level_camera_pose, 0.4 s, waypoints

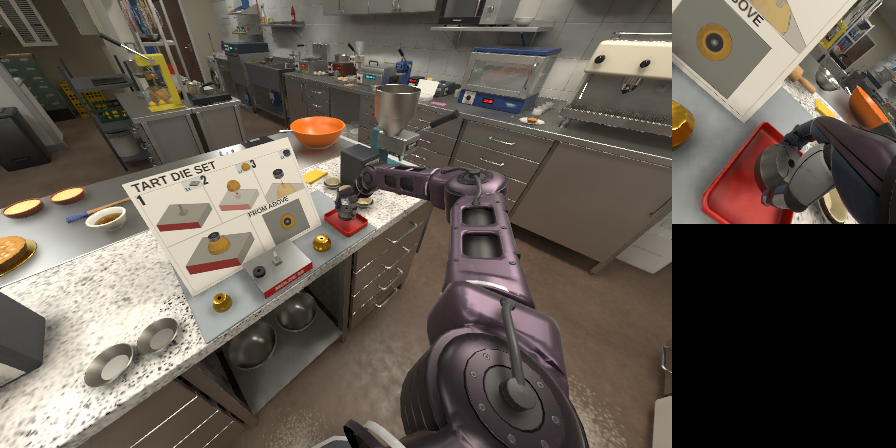R 34 474 604, 0 100 0, -66 0 75, 50, tips 11 10 105, 19 72 106, 4 72 105, -8 36 47, -19 35 42. Base. Head -43 41. Camera 533, 0 66 76, 100 0 0
R508618401500600500434500575050t500500500i500500500m500500500r500500500l500500500 B500500500 E500500

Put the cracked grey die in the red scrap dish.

R509626401500600500434500575035t504544484i498477496m501476493r500499501
